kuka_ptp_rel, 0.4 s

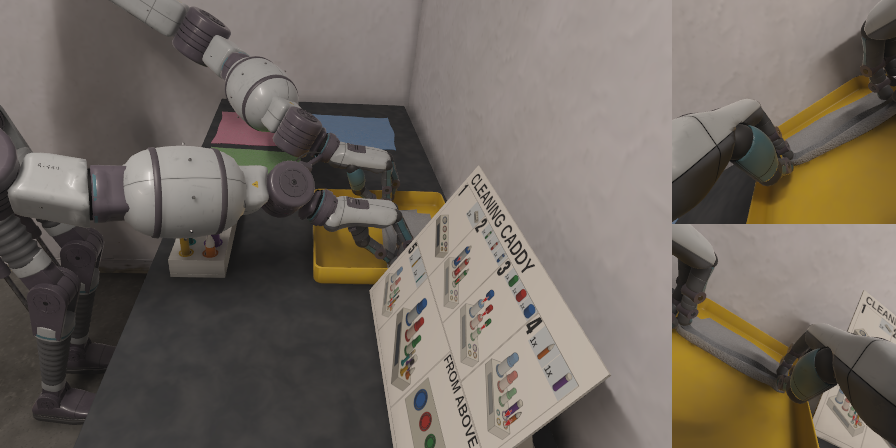R joints 52 45 -48 78 12 -28 52, 883 -383 36, 43 0 -90, 90 -2 43, 0, tips 24 56 149, 31 74 154, 6 63 153. L joints 73 2 -82 60 -5 -56 85, 897 -177 38, 43 0 -90, -90 1 -43, 0, tips 21 -42 152, 30 -59 154, 7 -55 152. Torso joints 529. Base. Camera 716 -1167 611, 6 84 -54, 100 -4 6

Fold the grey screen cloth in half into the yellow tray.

R: PTP_REL {A1 -0.19, A2 0.28, A3 0.12, A4 0.52, A5 0.00, A6 -0.21, A7 0.10}
R: SET_thumb({thumb_x -0.4, thumb_y -9.2, thumb_z 4.5})
R: SET_index({index_x -0.2, index_y 6.1, index_z 2.7})
R: SET_middle({middle_x -0.5, middle_y 5.9, middle_z 2.0})
L: PTP_REL {A1 0.04, A2 0.21, A3 -0.18, A4 0.51, A5 0.07, A6 -0.31, A7 0.13}
L: SET_thumb({thumb_x -0.8, thumb_y 8.0, thumb_z 3.7})
L: SET_index({index_x 1.0, index_y -9.2, index_z 4.2})
L: SET_middle({middle_x -0.4, middle_y -7.3, middle_z 3.0})
